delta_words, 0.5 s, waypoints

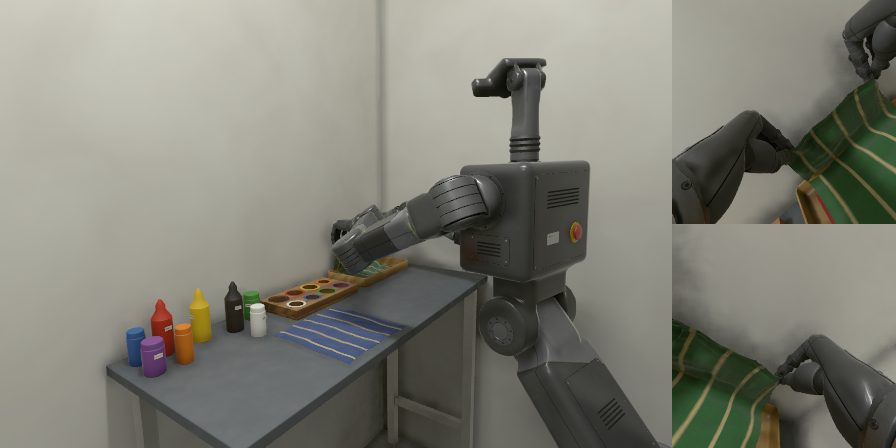R 132 311 1660, -36 87 33, -64 -49 59, 0, tips 8 48 123, 21 46 124, 10 56 129, -13 47 121, -28 49 109. L 16 311 1503, -30 87 40, 52 50 -70, 0, tips 16 -44 124, 23 -52 126, 4 -45 124, -12 -43 120, -27 -48 110. Base. Camera 448, 0 16 99, 100 3 0

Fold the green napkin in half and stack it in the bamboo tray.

R right 11 down 33 near 4 tipaway 1 tipleft 1 open 1t512534483i497483491m495483491r500501500l500501500 L right 9 down 33 near 5 tipaway 0t503467482i496522490m501507496r500499500l500499500 B500500500
